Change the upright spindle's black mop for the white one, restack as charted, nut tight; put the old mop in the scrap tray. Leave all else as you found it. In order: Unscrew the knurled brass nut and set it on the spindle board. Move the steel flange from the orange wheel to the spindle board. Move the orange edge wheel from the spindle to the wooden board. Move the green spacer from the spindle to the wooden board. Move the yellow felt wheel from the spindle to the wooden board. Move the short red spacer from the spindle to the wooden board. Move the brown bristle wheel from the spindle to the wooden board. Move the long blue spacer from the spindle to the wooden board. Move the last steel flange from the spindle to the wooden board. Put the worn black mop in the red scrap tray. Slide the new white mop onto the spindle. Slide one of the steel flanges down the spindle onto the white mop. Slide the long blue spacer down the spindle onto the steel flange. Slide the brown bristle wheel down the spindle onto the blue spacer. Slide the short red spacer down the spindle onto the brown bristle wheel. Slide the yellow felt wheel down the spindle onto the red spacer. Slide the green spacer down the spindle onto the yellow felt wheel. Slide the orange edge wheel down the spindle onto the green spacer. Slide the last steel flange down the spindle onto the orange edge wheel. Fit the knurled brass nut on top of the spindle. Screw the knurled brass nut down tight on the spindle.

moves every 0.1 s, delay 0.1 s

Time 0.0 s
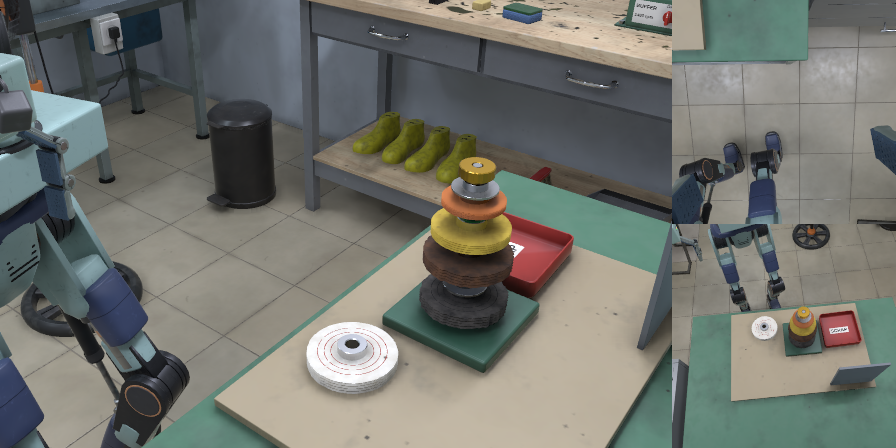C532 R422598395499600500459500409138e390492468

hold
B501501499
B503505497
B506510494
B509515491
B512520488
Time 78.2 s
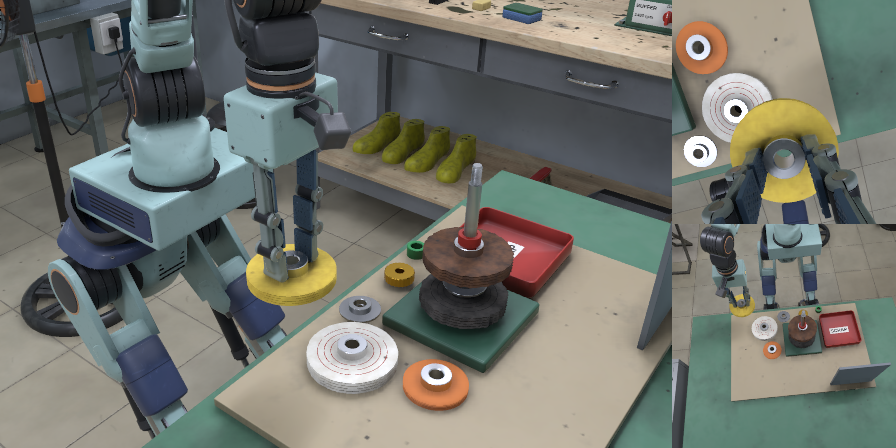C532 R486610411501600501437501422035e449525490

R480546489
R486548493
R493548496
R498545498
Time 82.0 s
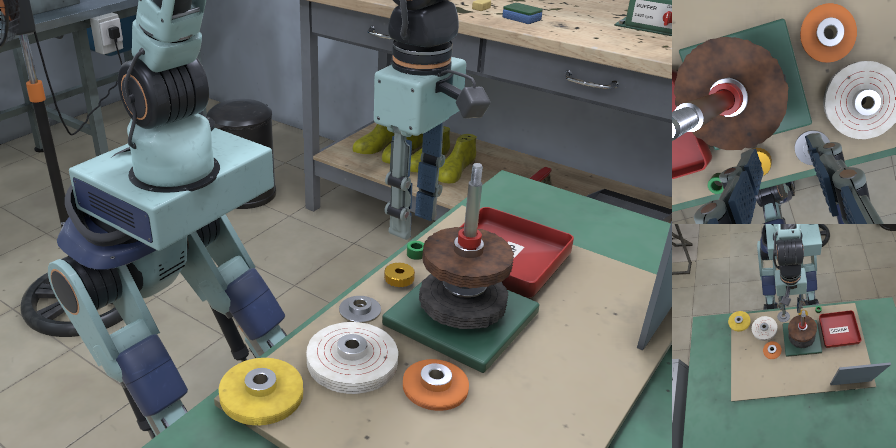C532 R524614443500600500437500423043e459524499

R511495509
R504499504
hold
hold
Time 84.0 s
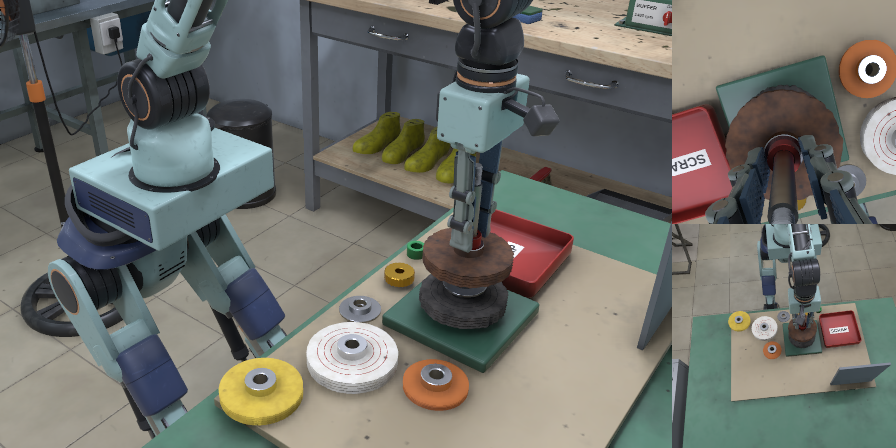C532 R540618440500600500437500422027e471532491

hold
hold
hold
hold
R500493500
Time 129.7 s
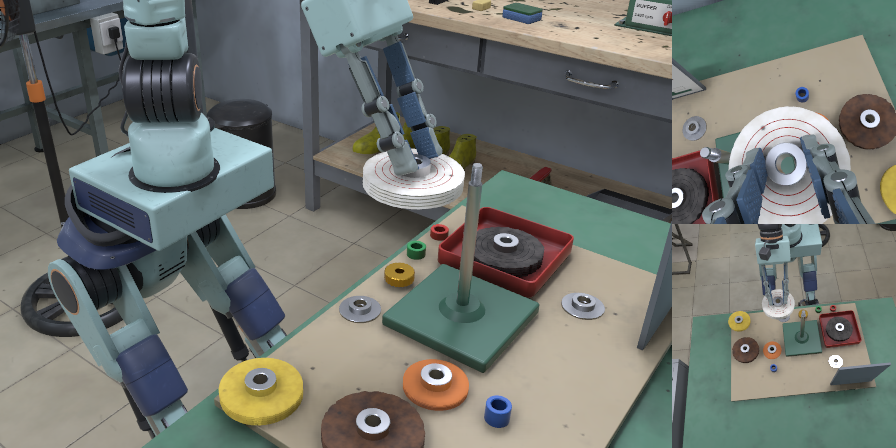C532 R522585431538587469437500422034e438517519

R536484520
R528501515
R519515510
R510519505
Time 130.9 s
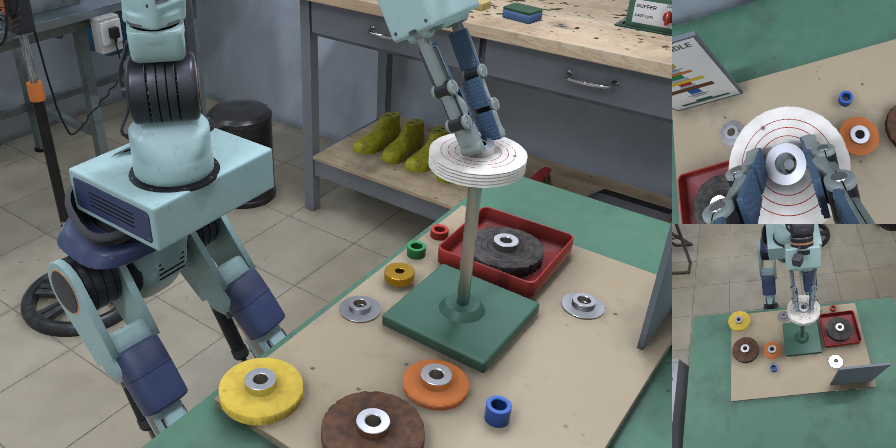C532 R539588440539587469437500422034e441517513

R500515500
R500511500
hold
hold
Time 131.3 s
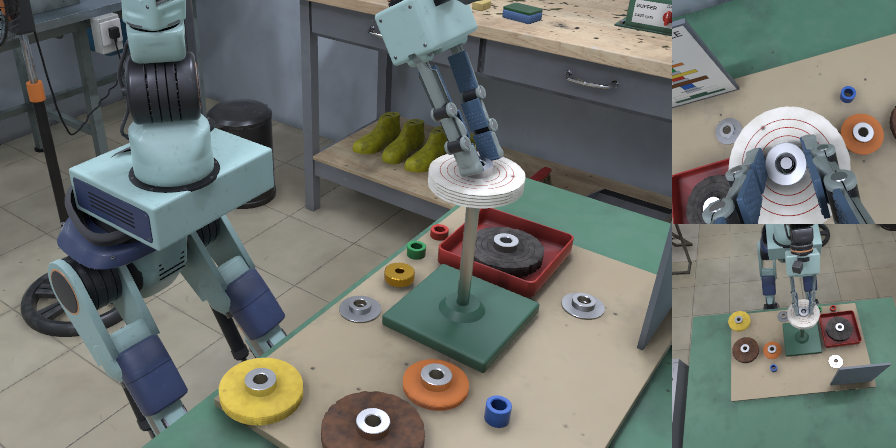C532 R539594440539587469437500422034e441518512

hold
R500500500
R500501500
R500506500e498500496
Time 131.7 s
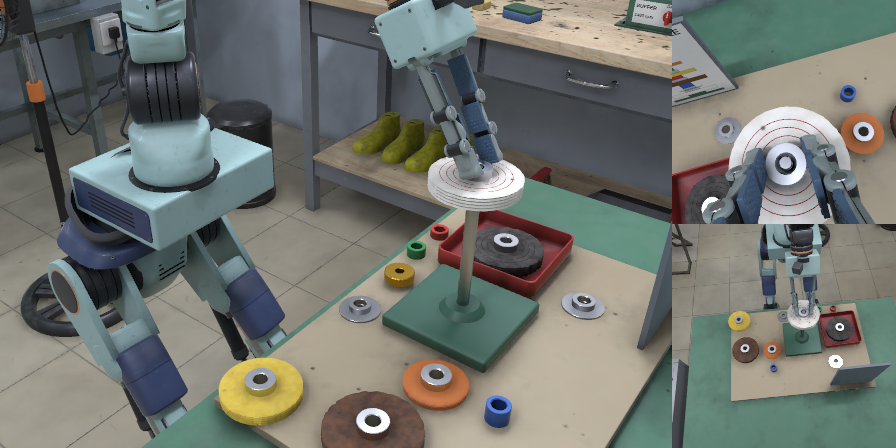C532 R539594440539587469437500422034e441518512

R500514500
R499527500
R500538500
R500546500
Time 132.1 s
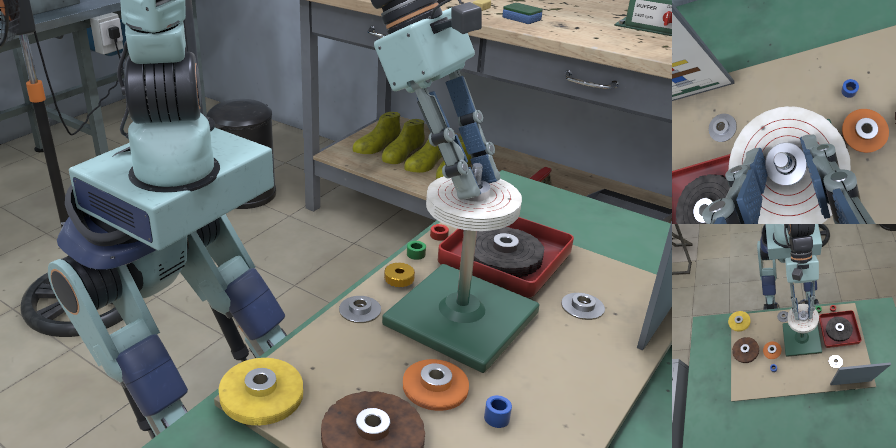C532 R539603440539587468437500422034e441518509

R500548500
R500548500
R499546500
R499539501
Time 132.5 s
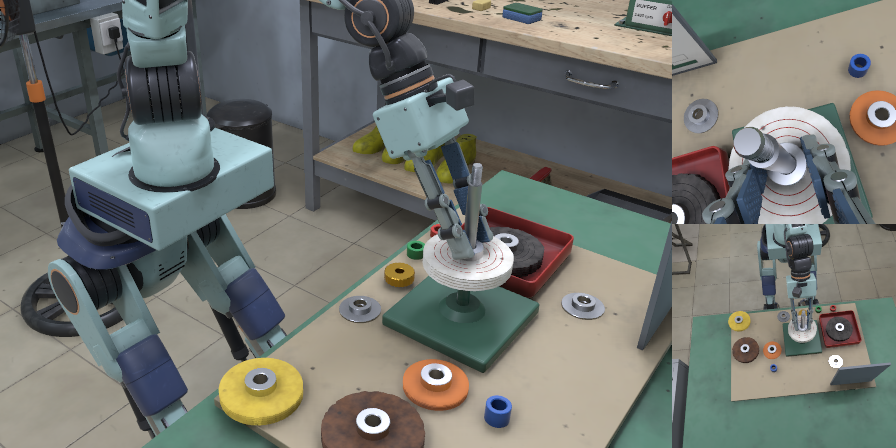C532 R539624440539587469437500422034e444520501

R500530501
R500519500
R499510500
R499504500
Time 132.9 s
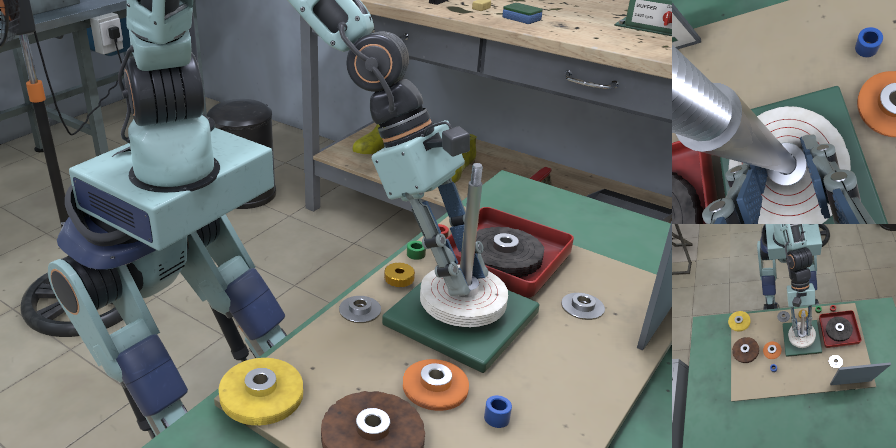C532 R539636440539587469437500422034e449523496

hold
R500501500
hold
R500501500500500500516
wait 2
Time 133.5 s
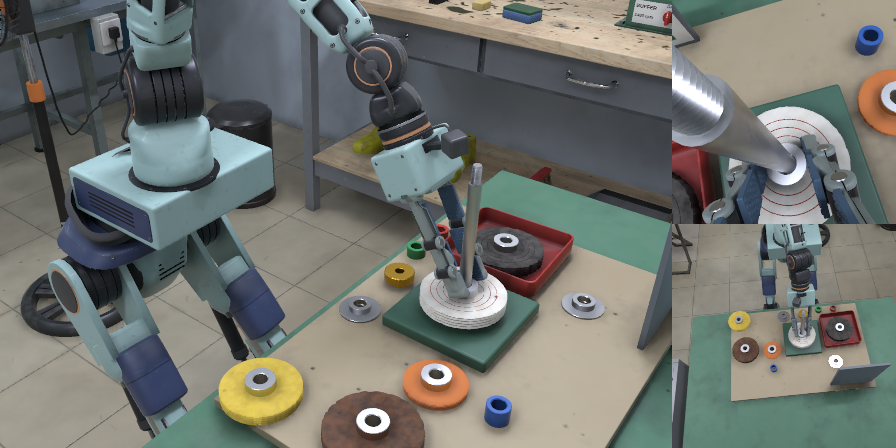C532 R539636441539587469437500422034e450523495

hold
R500499500
R499494500
R497488502
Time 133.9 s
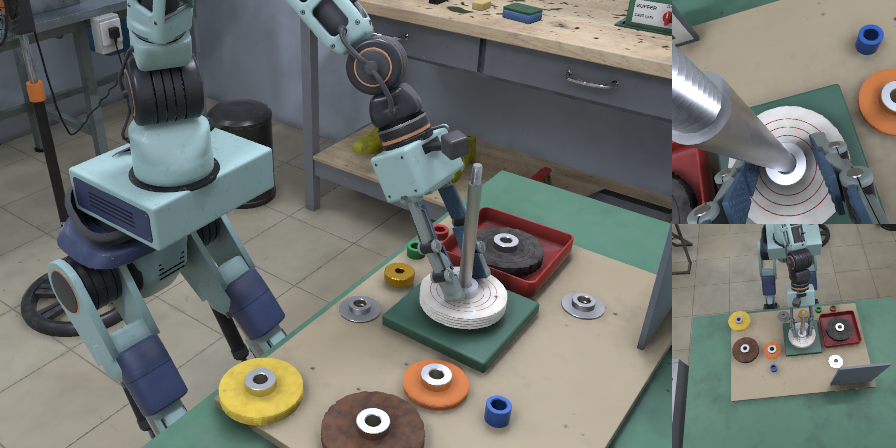C532 R539636441539587469437500422050e450523495

R490486509
R482488517500500500495
R480491528
R485495537
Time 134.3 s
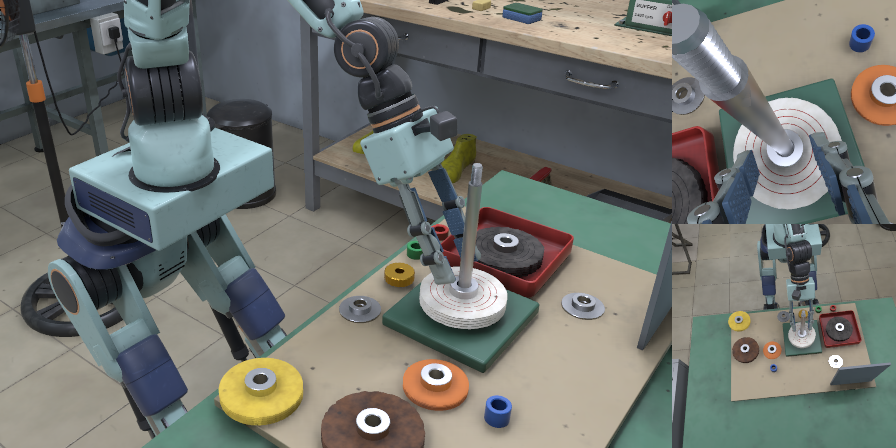C532 R535631444539587469437500422050e445520502

R499501538
R515505534
R532508519
R544508504e526511464
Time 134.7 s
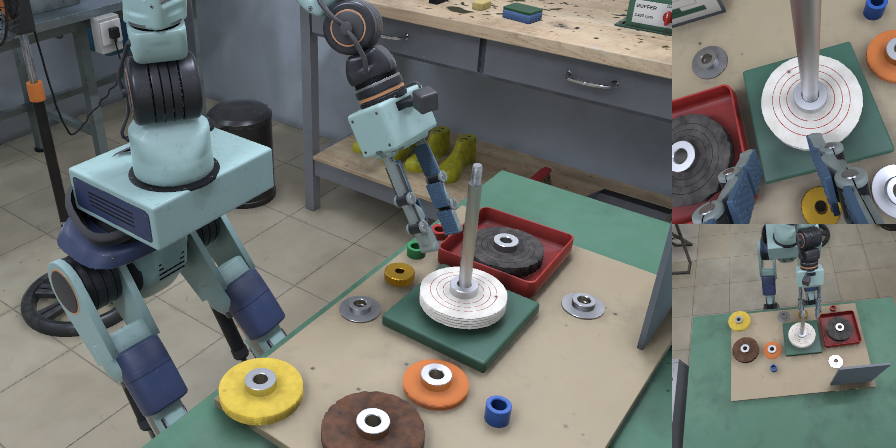C532 R534631460539586468437500422045e443518512

R549507491
R549505484
R549505482
R549505482
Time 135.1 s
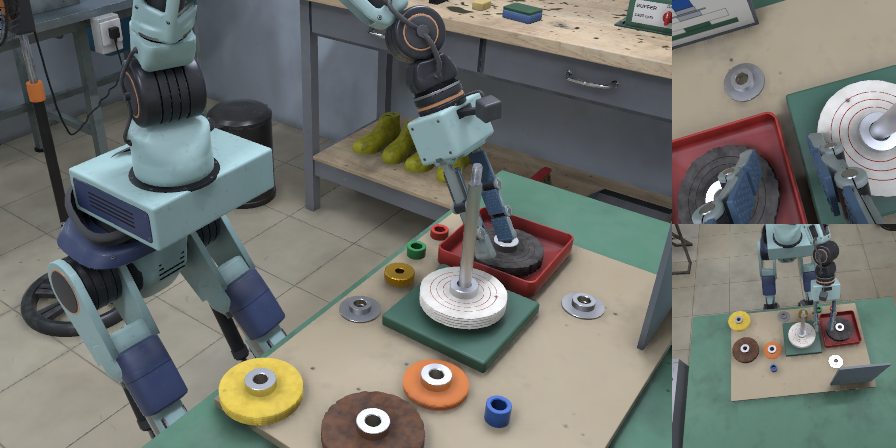C532 R554634458538587469437500422045e456524497

R545505482
R539504484500500499500
R528502488
R517501493
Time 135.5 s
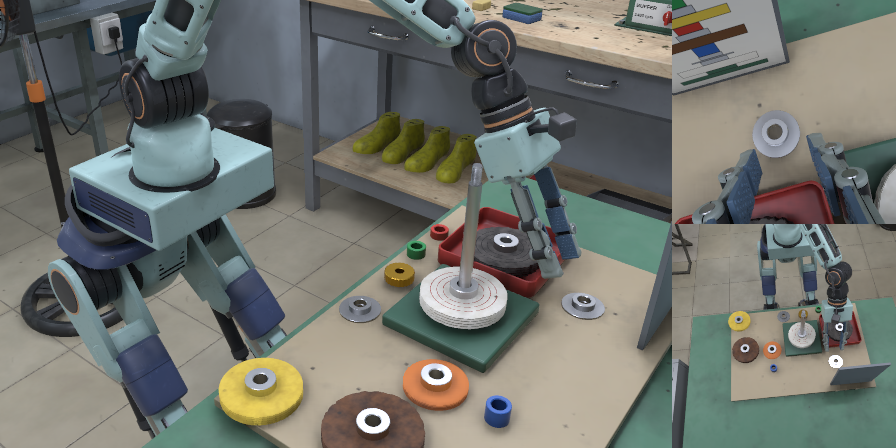C532 R574636451538587469437500422045e471534486

R508500497
hold
hold
hold
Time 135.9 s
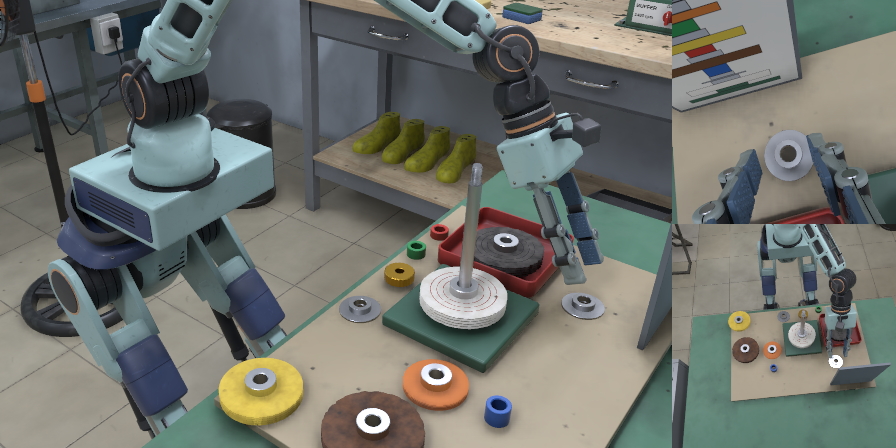C532 R578637449539587469437500422045e474537485

R501503499
R503508497
R506514496
R507518495
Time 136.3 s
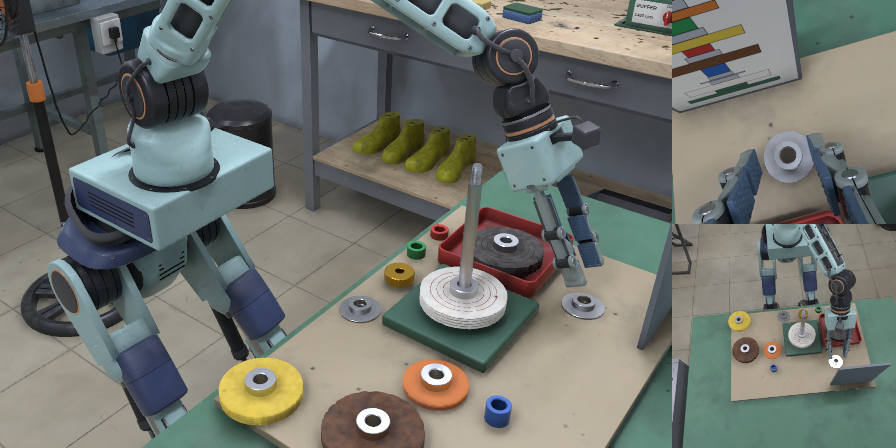C532 R579638448539587469437500422045e475537484

R505516496e508510493
R502514497
R501510499
R501509501
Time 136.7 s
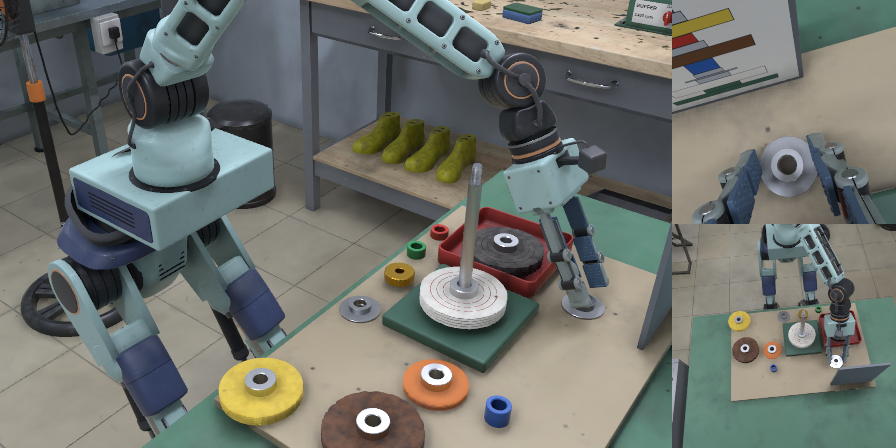C532 R581645446539587469437500422045e478541482

hold
hold
hold
R500500500500500500460
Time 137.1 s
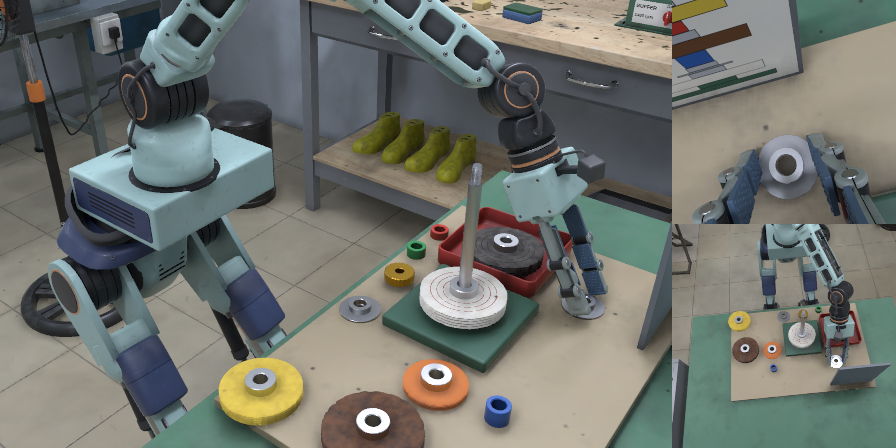C532 R581647446539587469437500422045e479542482

R500500500500500500460
R500500500500500500460
R500500500500500500462
hold
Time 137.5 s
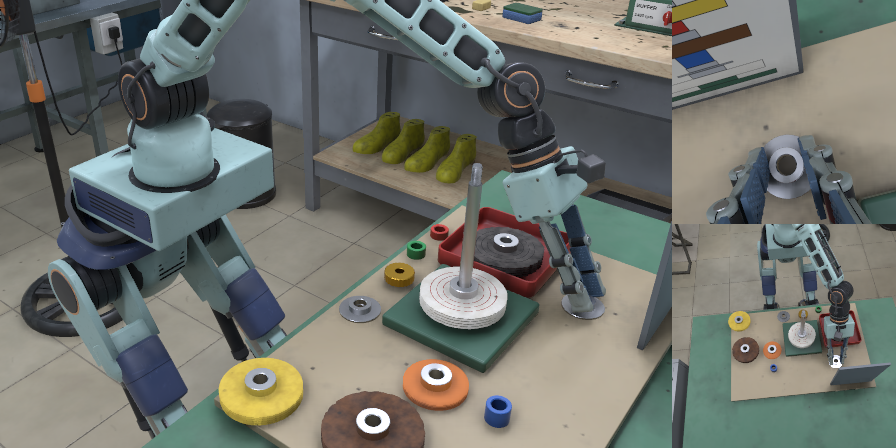C532 R581647446539587469437500422029e479542482

hold
hold
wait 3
R499494500
R497487499
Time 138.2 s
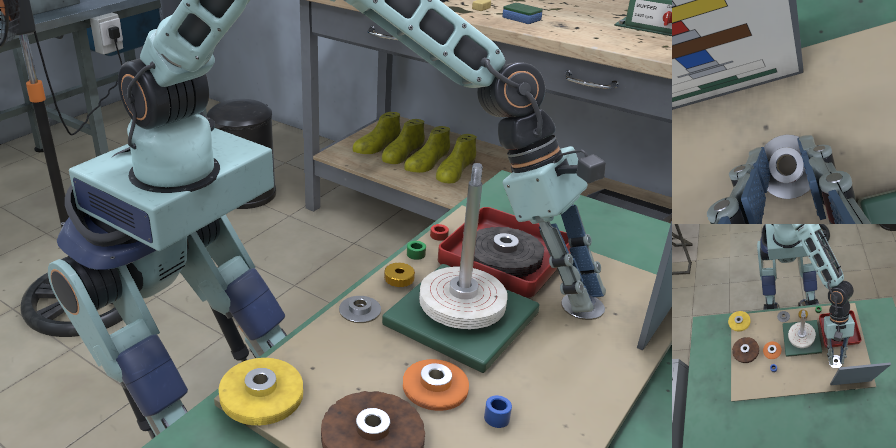C532 R581647446539587469437500422029e479542482

R494475499
R491465499
R489456499
R486452498
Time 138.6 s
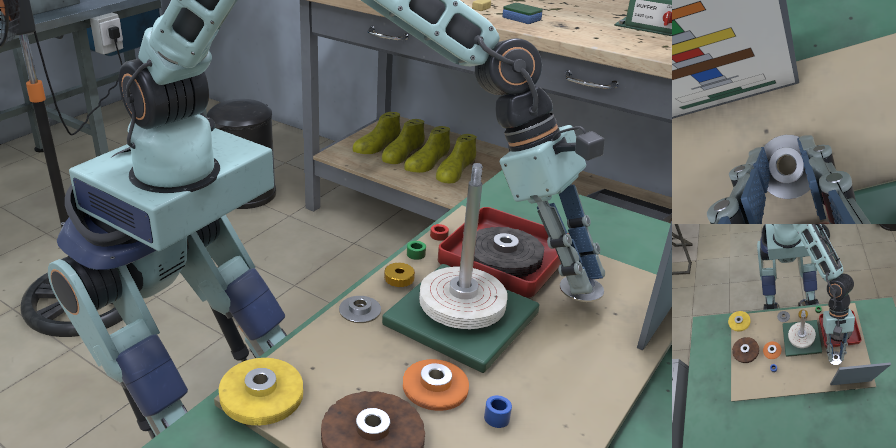C532 R579637446539587469437500422029e474538483

R483451497
R481452497e473484508
R479454496e473485509
R476455496e473484513
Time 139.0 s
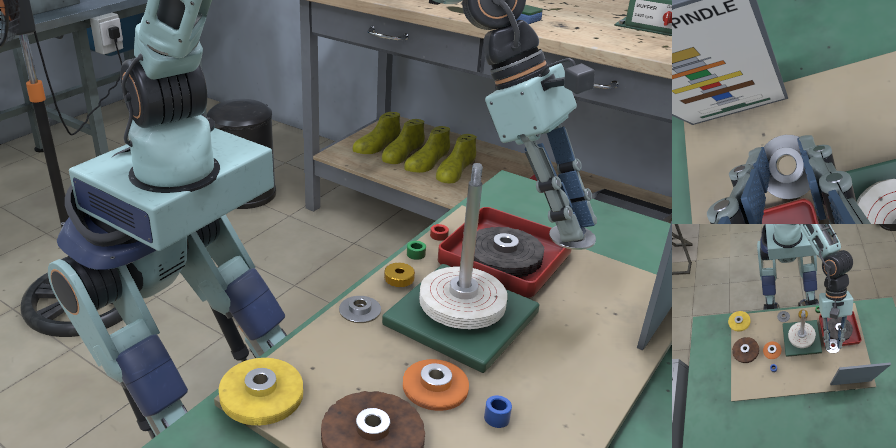C532 R572616445539586469437500422029e463530487

R472457496e473484517
R469459495e473486520
R466463495e474487523
R465466494
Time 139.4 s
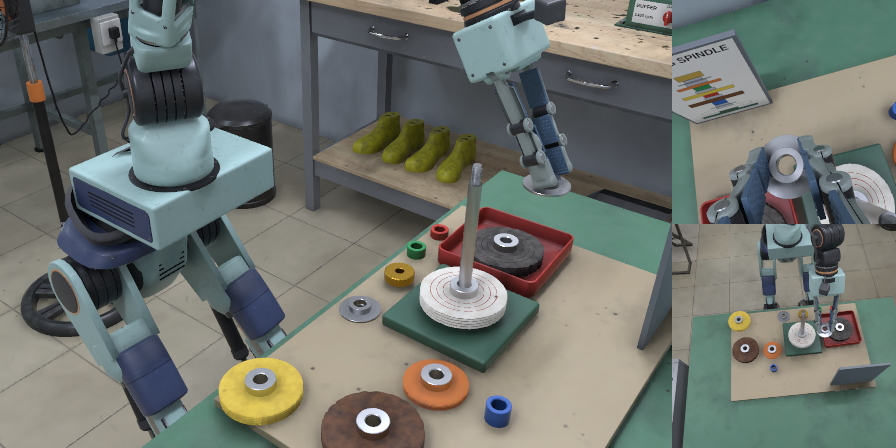C532 R560597443539586469437500422029e450523494

R464471494
R467479495
R474493495
R482506496
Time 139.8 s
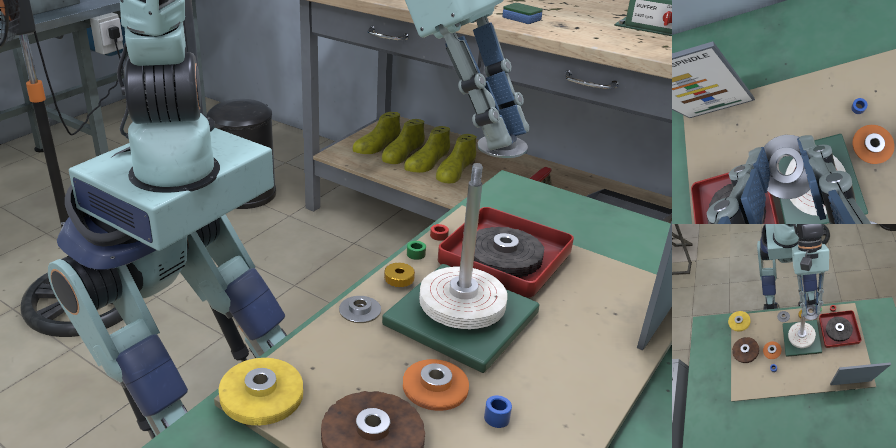C532 R545585441539586469437500422029e441518507

R490513497
R496513499
R499508500
hold
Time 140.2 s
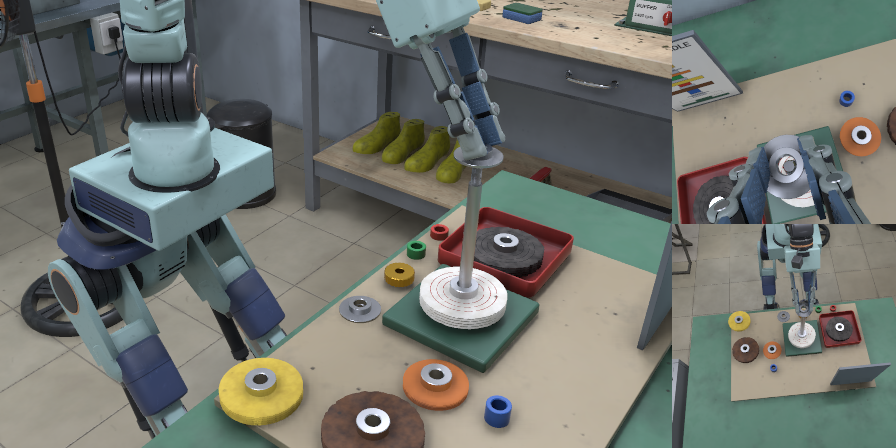C532 R539589440539587469437500422029e440518511

hold
hold
R500504500
R500509500
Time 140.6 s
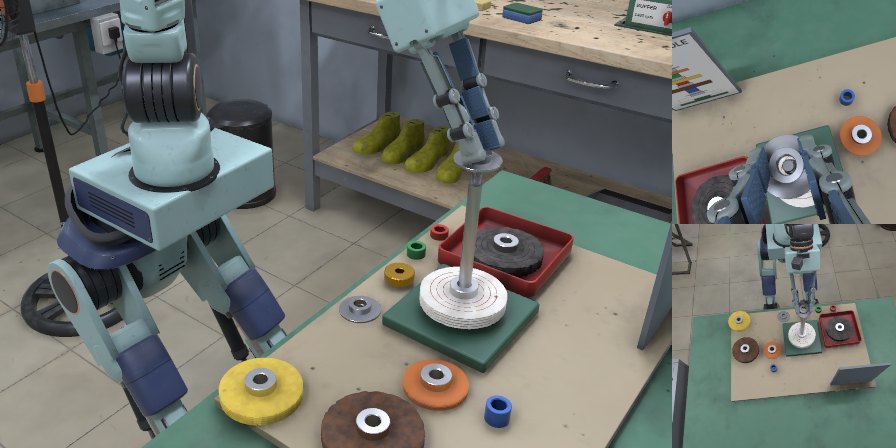C532 R539590440539587469437500422029e440518511

R500514500
R500517500
R500516500
R500511500
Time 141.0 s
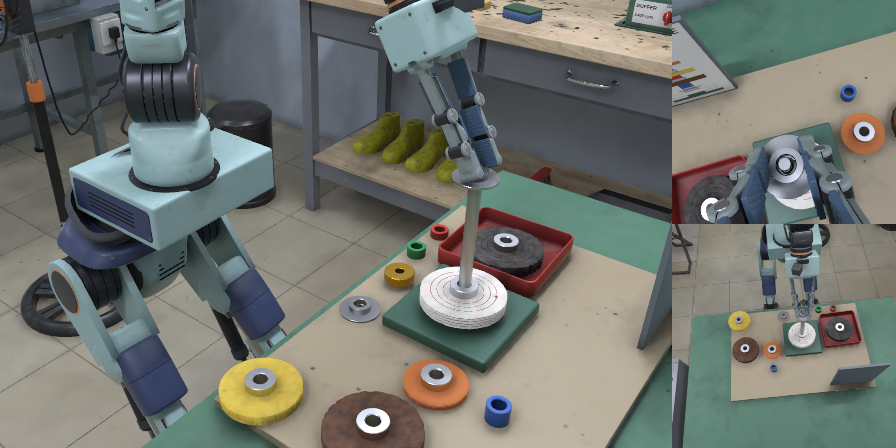C532 R539596440539587469437500422029e440518510

R500505500
R500501500
hold
hold
R500505500
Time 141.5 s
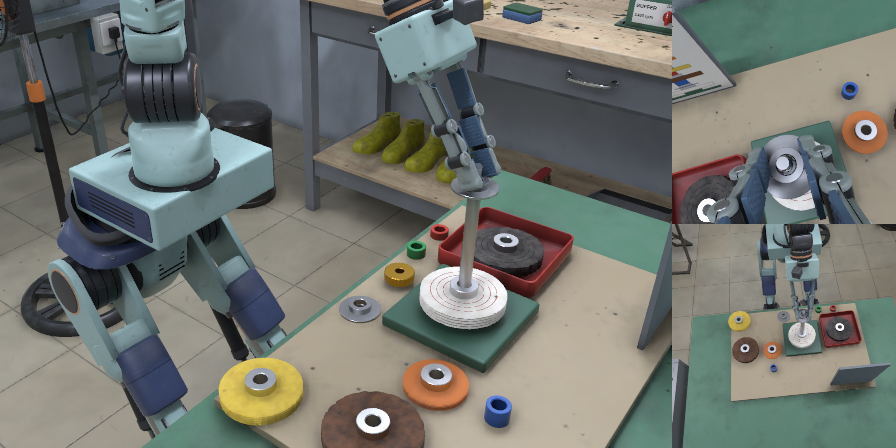C532 R539598440539587469437500422029e440518509

R500512500
R500522500
R500531500
R500539500
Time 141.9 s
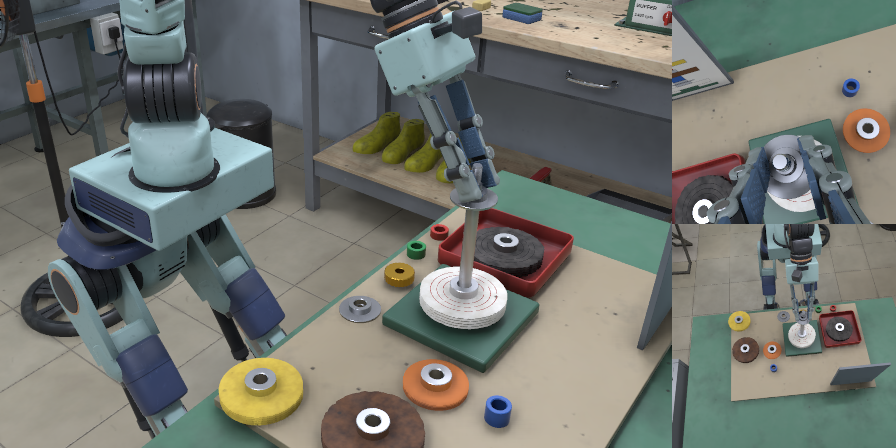C532 R539603440539587469437500422029e441518507

R500542500
R500542500
R500539500
R499531500e507506484
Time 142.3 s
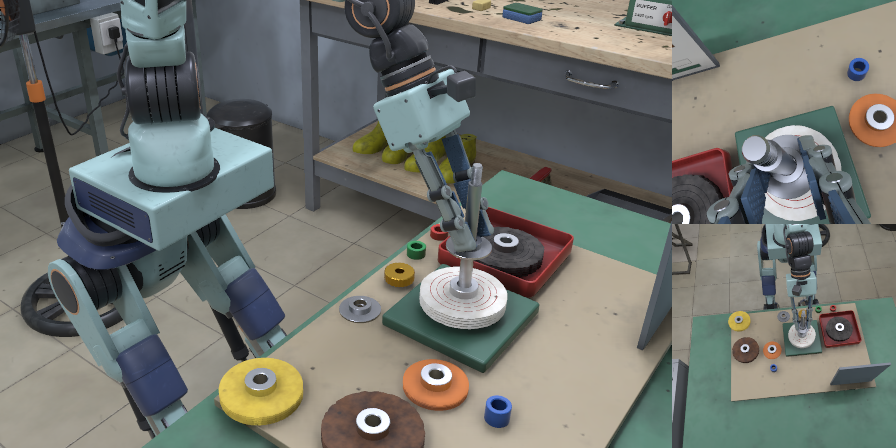C532 R540621440539587469437500422029e444520500

R499522500
R499514500
R500509500
R500504500
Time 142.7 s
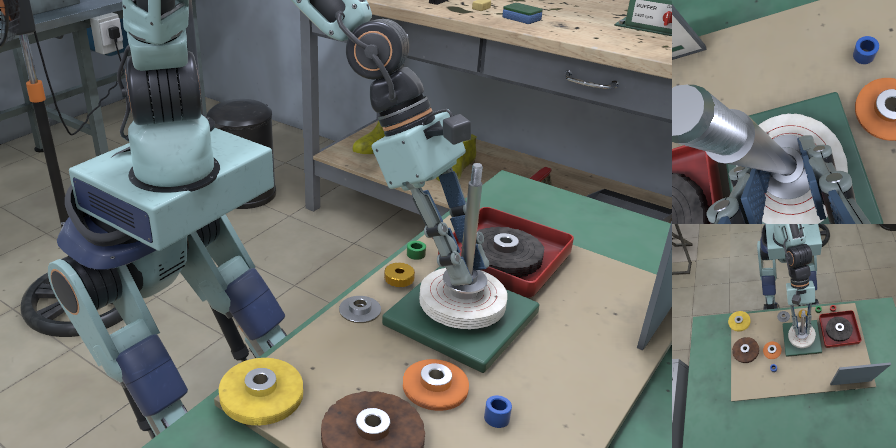C532 R539632440539587469437500422029e447522495

hold
hold
R500501500500500500516
hold
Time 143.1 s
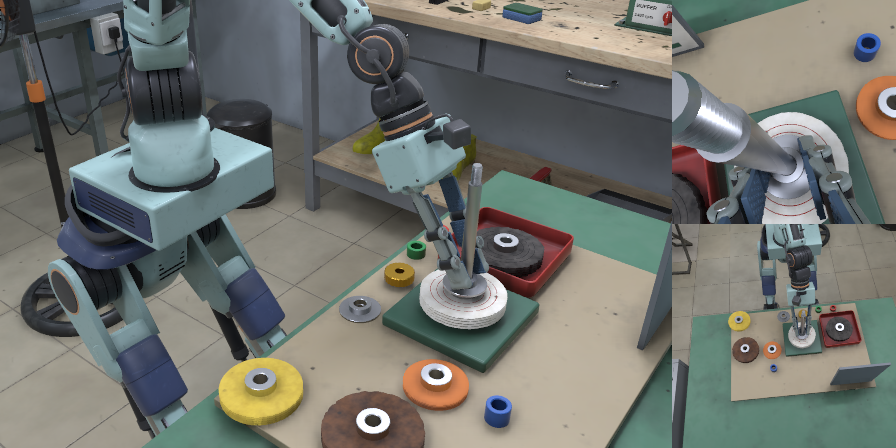C532 R539633440539587469437500422029e447523494

hold
hold
hold
hold
R499496500
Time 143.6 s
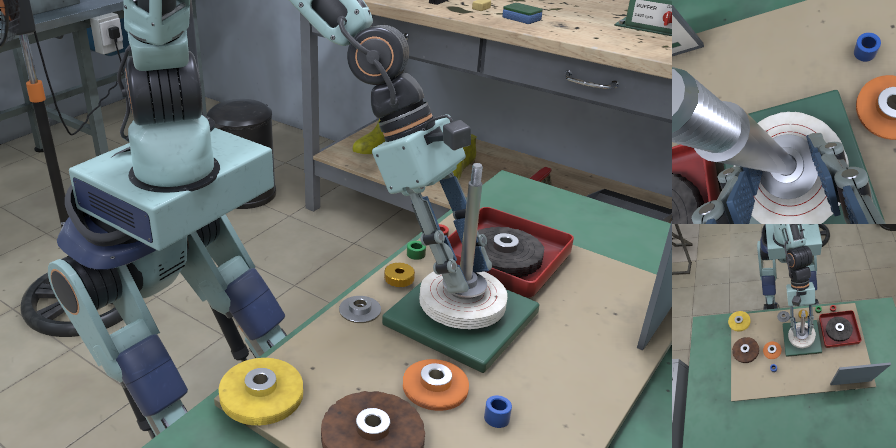C532 R539633440539587469437500422045e447523494

R499490501
R493487505
R484487513
R472489515500500500497
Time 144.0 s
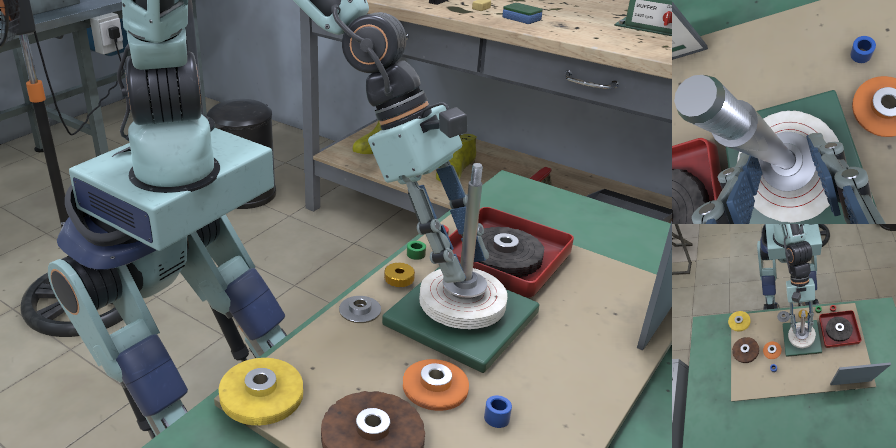C532 R537629442539587469437500422045e445521497

R462493511500500500497
R460499498
R465505483
R481508469
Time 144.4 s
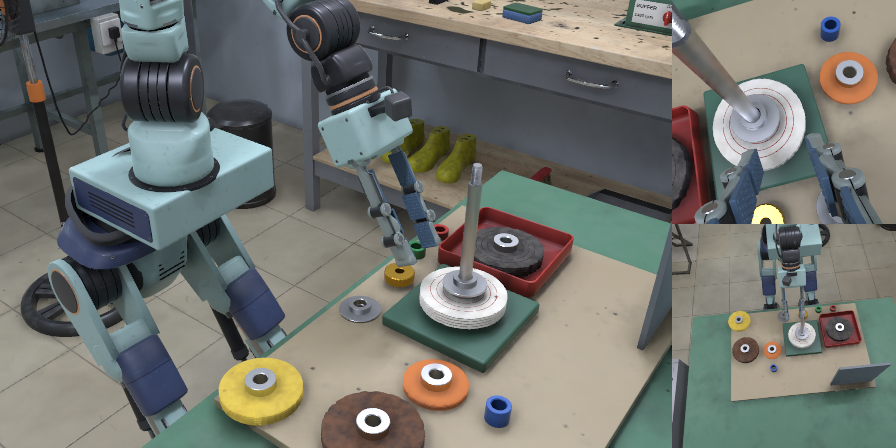C532 R522627444539586468437500422042e438517512

R499509459
R514510454
R524510454
R528509455
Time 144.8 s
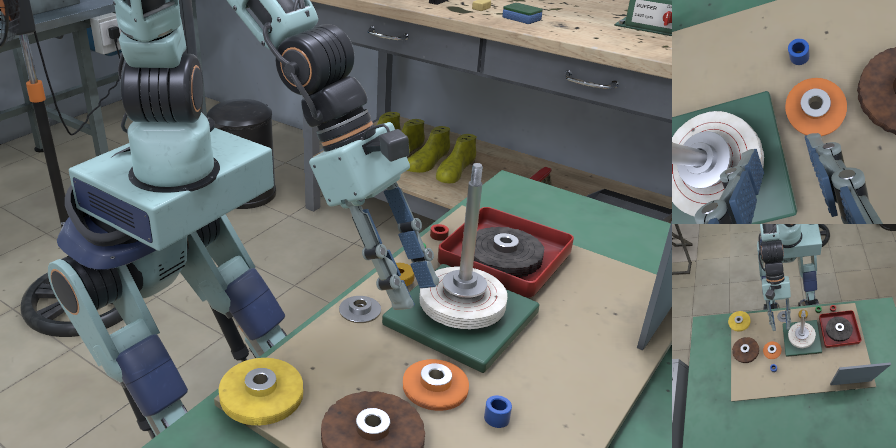C532 R523631426539587470438501422042e437521496

R529508456
R529507457
R527507460
R521505469e513520474
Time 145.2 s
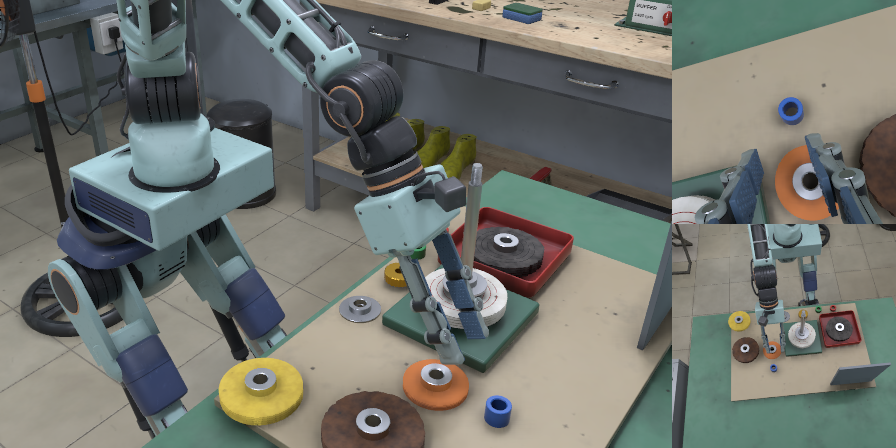C532 R535635407539587470438501422042e446531477

R515503479
R508500489
R504500496
hold
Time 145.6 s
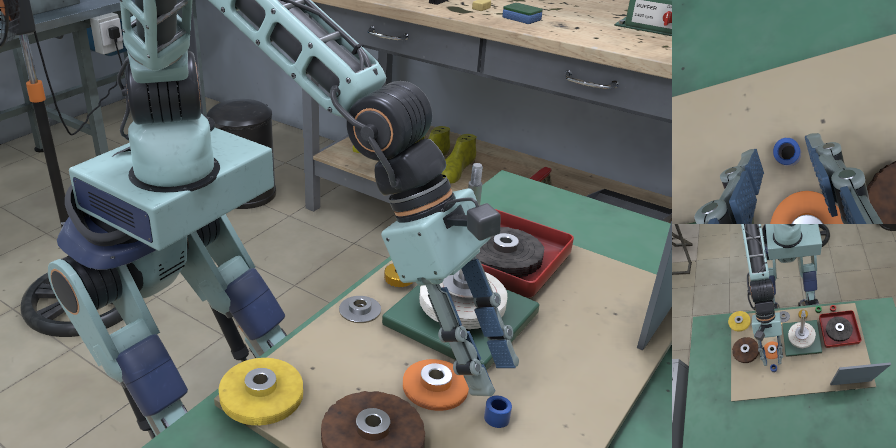C532 R540637399539587469438500422042e450537469

hold
R500499500
hold
R500500500
R501504499
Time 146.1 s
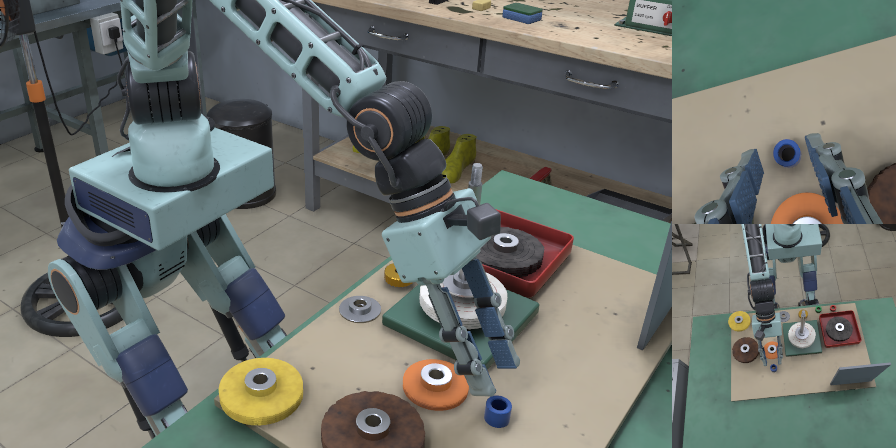C532 R540636399539587469437500422042e450537469

R503508498
R505514496
R506518495
R505518496
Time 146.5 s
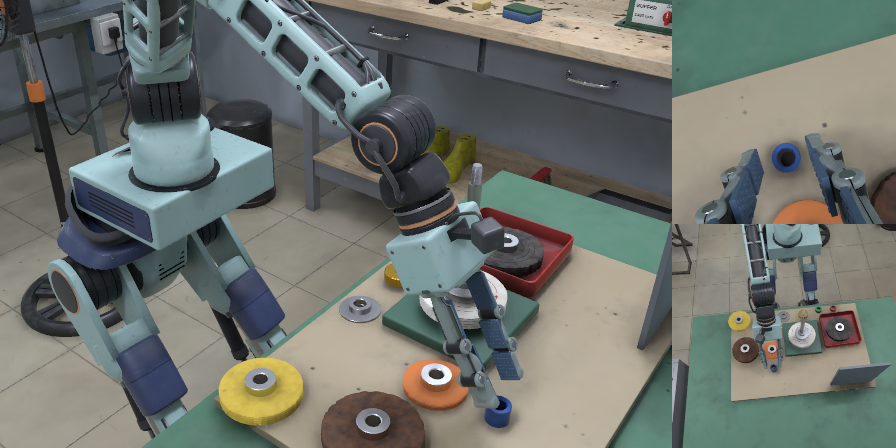C532 R542641398539587469437500422042e452539467

R503514497
R501510499
R501508500
hold
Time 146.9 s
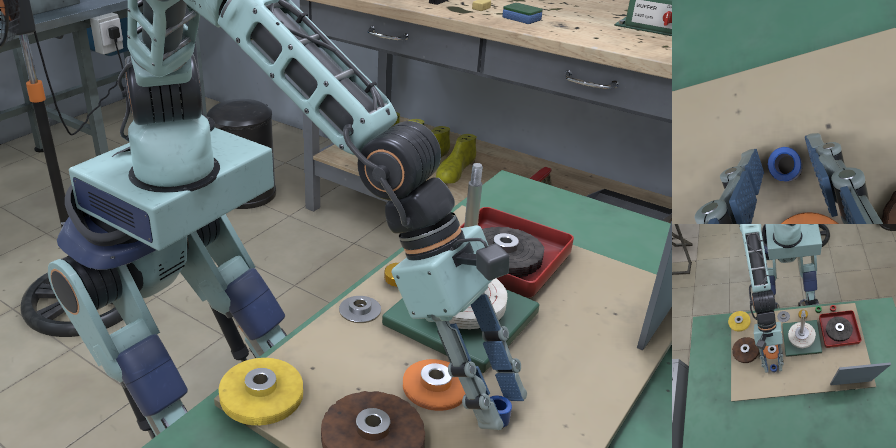C532 R543647397539587469437500422042e454542465

R500502500
hold
R500500500500500500460
R500500500500500500460
R500500500500500500460
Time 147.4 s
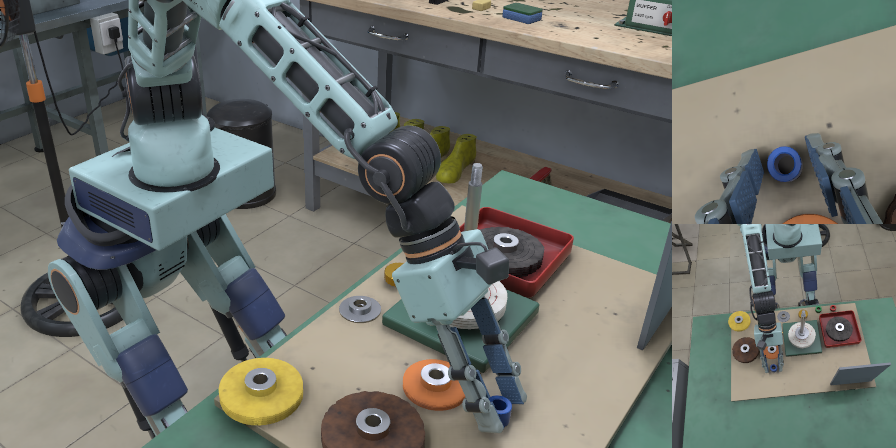C532 R543647397539587469437500422040e455543464

R499500500500500500464
hold
R500500500
hold
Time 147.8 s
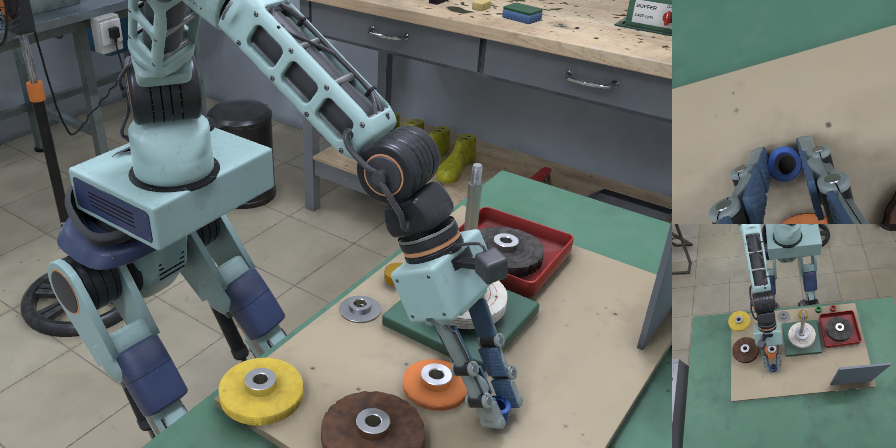C532 R543647397539587469437500422027e455543464

hold
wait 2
R500495502
R500488504
R499476507
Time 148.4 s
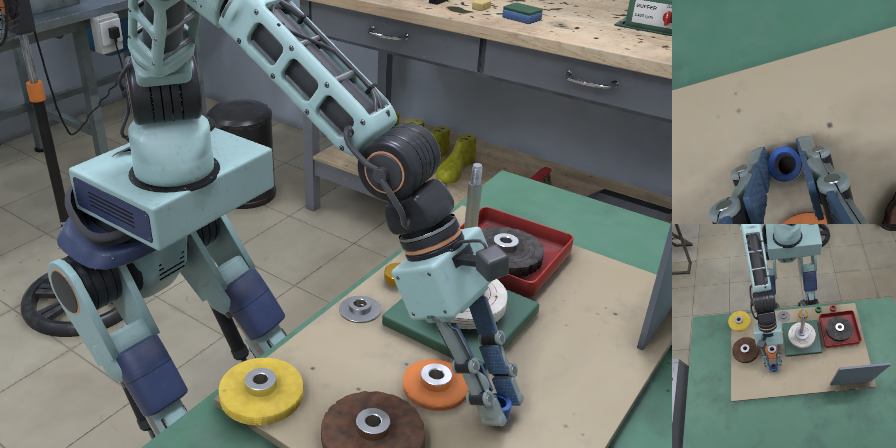C532 R543646398539587469437500422027e455542465

R499466510
R499458515
R499455517
R498453520
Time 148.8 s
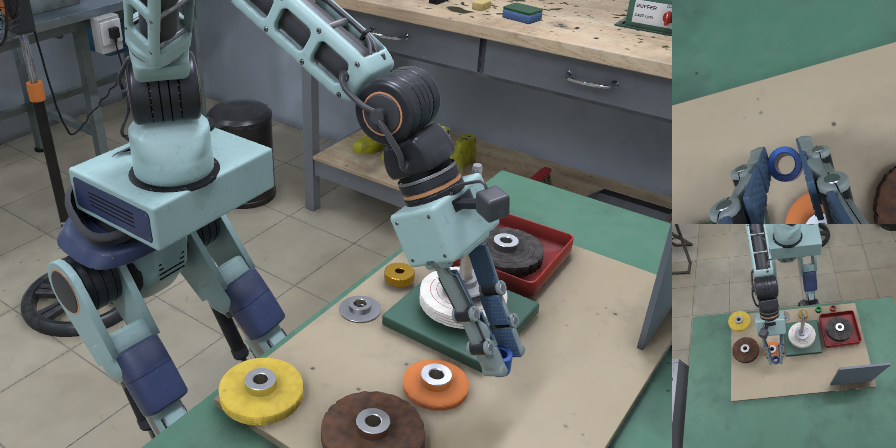C532 R543631403539586468437500422027e451536471

R498454522
R498456525e488484525
R498458527
R498460529
